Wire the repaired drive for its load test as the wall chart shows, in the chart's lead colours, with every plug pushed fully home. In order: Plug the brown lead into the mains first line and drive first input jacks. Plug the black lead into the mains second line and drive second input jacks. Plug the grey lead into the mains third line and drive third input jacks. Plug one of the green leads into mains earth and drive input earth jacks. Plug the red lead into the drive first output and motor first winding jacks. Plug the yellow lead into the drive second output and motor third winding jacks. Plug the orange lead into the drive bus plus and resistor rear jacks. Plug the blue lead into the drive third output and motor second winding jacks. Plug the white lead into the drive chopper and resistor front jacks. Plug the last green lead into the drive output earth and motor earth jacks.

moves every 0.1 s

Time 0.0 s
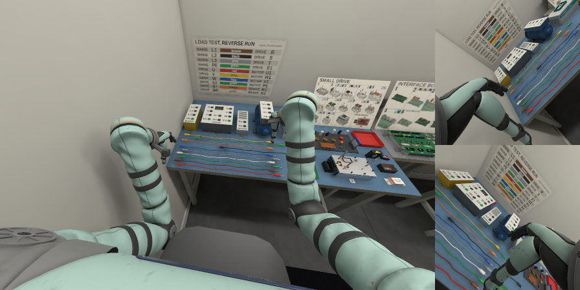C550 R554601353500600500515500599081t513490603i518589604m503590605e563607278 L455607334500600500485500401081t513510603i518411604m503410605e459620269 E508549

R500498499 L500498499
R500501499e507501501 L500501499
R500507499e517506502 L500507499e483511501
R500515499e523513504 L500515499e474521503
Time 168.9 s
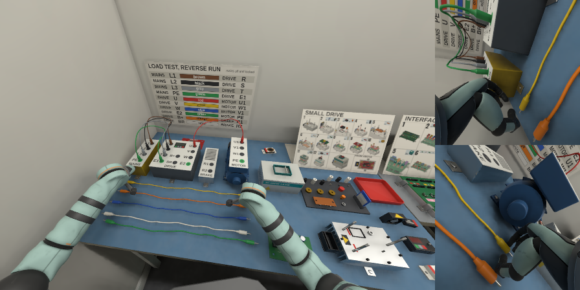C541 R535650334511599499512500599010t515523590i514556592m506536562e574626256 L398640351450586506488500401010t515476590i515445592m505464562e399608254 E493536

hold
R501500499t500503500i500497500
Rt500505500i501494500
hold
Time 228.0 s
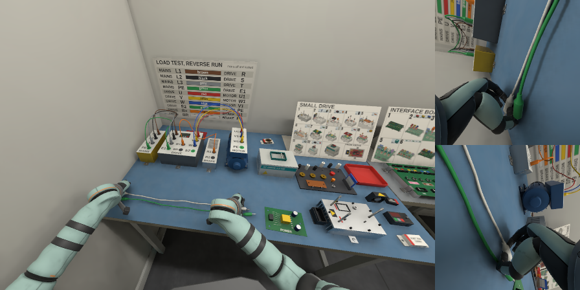C541 R529650321550586492516500599004t515527590i515550592m506537562e561627256 L395650337450586507487501401003t514472591i515449592m505464562e397612240 E493536

Rt500500499i500498499 Lt501497498i501505498m500500499
Rt501509496i502491495m500500498 Lt502490494i502511494m500500498
Rt502516492i503486491m500500497 Lt503482490i504516490m500500497
Rt502518490i503484490 Lt503484491m500500497
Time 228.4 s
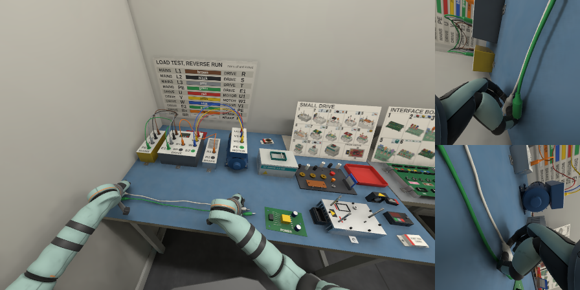C541 R529650321550586492516500599002t515528589i516548590m506537560e561627255 L395650337450586507487500401001t514471589i515451590m505464560e397612240 E493536

Rm500500497 Lt503484492i504516491m500500497
Rt502517491m500500497 Lm500500497
R501499499t503516492 L500499498
R501497499i503484490m500500497 L500497498m500500497
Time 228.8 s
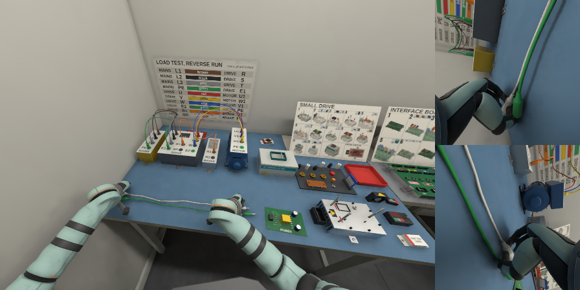C541 R529650320550586492516500599001t514530589i516549591m506537557e561627255 L395650337450586507486500401000t514471589i515451591m506464557e397612240 E493536

R500490499 L501490499
R499483499t502514493i502485492m500500498 L502483499i503515490m500500497
R498479500t502510496i502489495m500500498e491499503 L504478499t501489494i502511493
R498479500t502507497i502492496m500500498e490498504 L504478498t501494497i502507496m500499498
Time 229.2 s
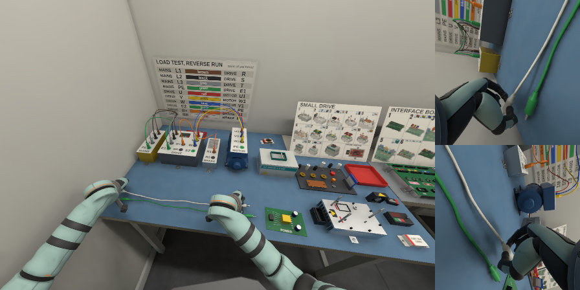C541 R529643320550586492516500599001t514529589i516548592m506537554e558627255 L396643337450586507486500401000t514470589i519452591m506464554e396611240 E493536

R499485499m500500498e492499503 L503484499i500507496
R500493499i501491495m500501498 Lt502494498
Lm500499499
hold
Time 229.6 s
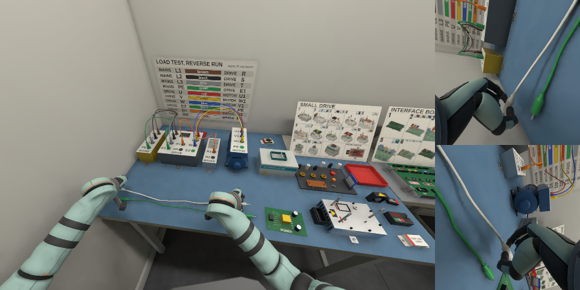C541 R528640320550586492516500599002t515529590i516548592m506538552e556627255 L396641337450586507486500401002t514472590i515451591m506462552e396611240 E493536

L501498499
hold
L501498499
hold
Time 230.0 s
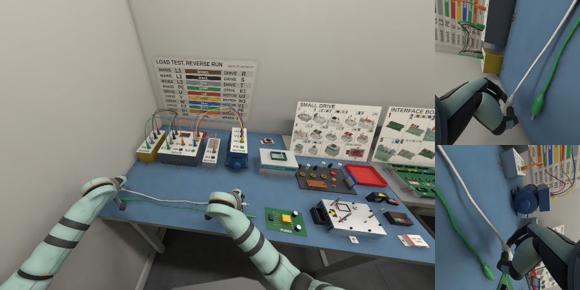C541 R528640320550586492516500599002t515528590i516548592m506538552e556627256 L396640337450586507486500401002t515472590i515451591m506462552e396611240 E493536

R500493501501500501500 L503492500
R497478503503498504500 L509478502501498498500
R493465508507498508500 L518464505502495495500
R489457516510499513500 L527456510503492490500
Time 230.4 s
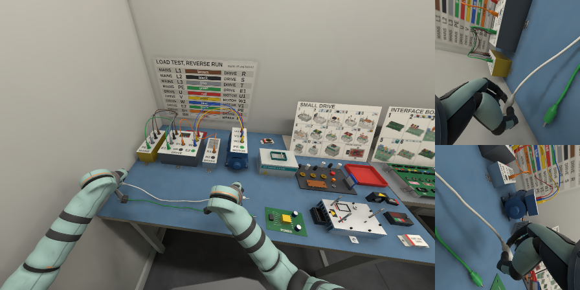C541 R526629324542591499515494599002t515528590i516548592m506538552e554626257 L402630339455589506492503400002t515472590i515451591m506462552e398611244 E493536

R487456522511500516500t501509496e488491523 L533453515504489484500
R486460527511502518500e490489526 L536456518505487480500
R486465530511503518500e491487526 L537461519506487479500
R486470530510504518500t501511495i501489494e494487524 L536467519506487478500
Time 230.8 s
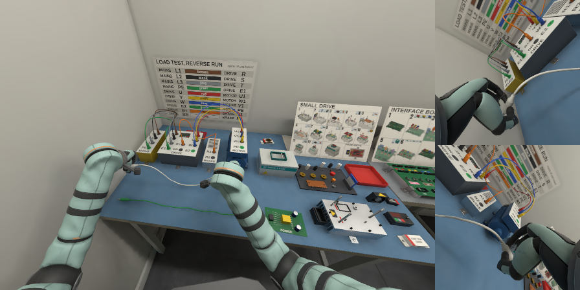C541 R518613337516598514521483596002t514529590i516548592m506538552e548622267 L418612347483598508513510401002t515472590i515451591m506462552e411612259 E493536

R486473529510505519500t502513494i502487493e498487525 L535471519505487478500
R486475529509506519500t502515493i501486491e503486527 L534473520505487478500t501492497m500500501
R487477530507507520500t503516491i500485489e504485527 L533475522505487478500t502490495i502509494
R488478530506508522500t504517490i503483488e505484526 L532478523505487478500t502488494i502511493e515487521
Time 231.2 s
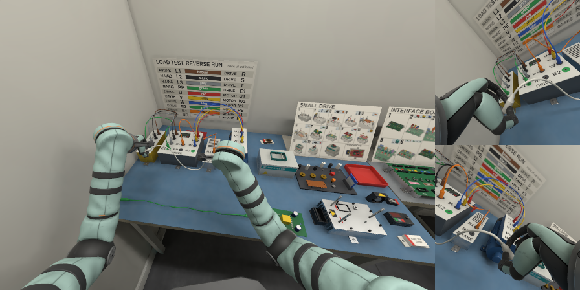C541 R510603351489596524536481591001t513529589i516548592m506538552e547615279 L434602357515598514536508407002t515471590i516451591m506462553e426609272 E493536

R488480530504509523500e507483526 L530480523505486478500t502486493i503513492e506486517
R487481529503511523500i503483488e507481526 L527482524505486478500t502485492i502514491e504486516
R488483527501511524500e507481524 L525485525504487478500t503484491i501516489e505486514
R489486526500511524500e508482521 L522489524504488479500e503487513
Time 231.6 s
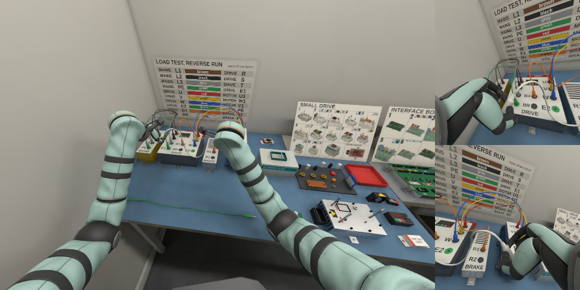C541 R504595364461587531555495583001t514529589i515548592m506538552e549607289 L447595368542587526556498417001t515471589i515451591m506462553e429603279 E493536

R490488525499512525500e509482519 L521492524504488481500e502488511
R491493524499512525500e511484517 L519495525504488481500e500489509
R490501524501512524500e515487513 L517500525505489481500e503493506
R490515525504512522500e518493508 L514509525508489482500e501499501
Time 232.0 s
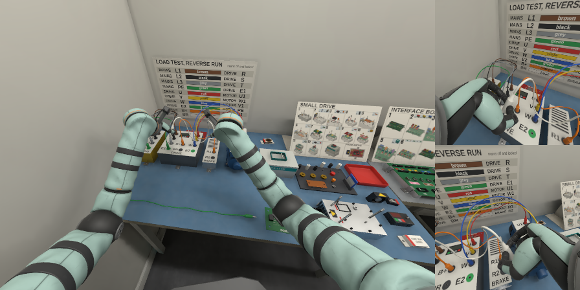C541 R498593375439568540567518572001t514529589i516548592m506538552e553601296 L455594381559570540567485427001t515471589i515452591m505462553e430598283 E493536

R492530523508511518500e516503499 L510520523511491484500e495505495
R496547516512509511500e510516487 L503531516514495489500e493514487
R499554509514506504500 L497537508516498494500
R499551504516503500500 L496537503517499497500
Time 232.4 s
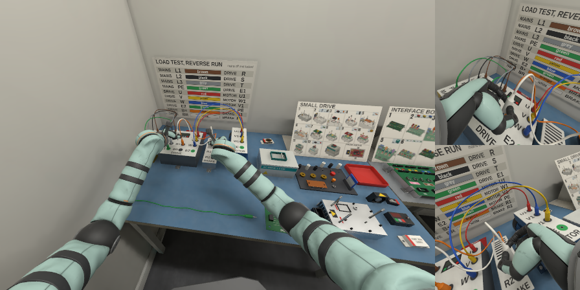C541 R496612383436550558573515567001t514529589i516548592m506538552e558605292 L457607388565551556570489429001t515471589i515452591m505462553e428603278 E493536

R500544501516502498500 L497534501516499498500
R501533499514501498500 L499527500514500498500
R501522499511500499500t503514492i503486490 L500519499511500498500t502485492i504515490
R501511499t502510496i502489494 Lt501489495i502511493m500500499
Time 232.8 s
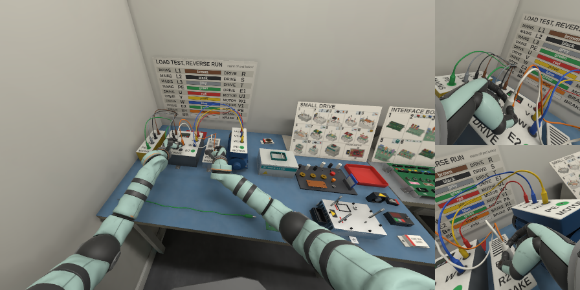C541 R496625384438540567574501568001t514529589i516548592m506538552e559610287 L456618389566538565570500429001t515471589i515452591m505462553e429610272 E493536

Rt502507497i502492496 Lt500494498i501508496
Li501507496
Ri501492495 L500499499
hold
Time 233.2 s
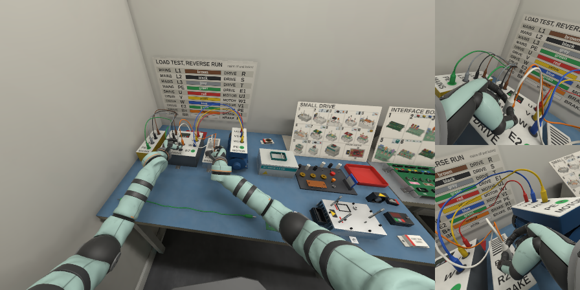C541 R496626384438540567574501568002t514529590i517548592m506538552e559610287 L456618389566538565570500429002t514471590i515451591m506462552e429610271 E493536

hold
hold
hold
R500497498 L500498498
